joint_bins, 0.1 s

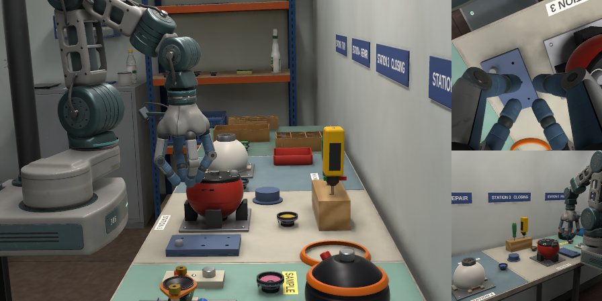R joints -78 97 -12 139 -1 53 -43, 313 90 145, 0 1 -100, 91 41 0, 27, tips 0 -23 157, 23 0 157, 0 23 157, -23 0 157. Torso joints 575. Base. Camera 506 -1195 467, -8 98 -20, 100 7 -4

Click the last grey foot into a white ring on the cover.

130 138 138 129 128 118 116 45 128 128 128 128 128 128 128 128 128 128 128 128 128 128 128 128
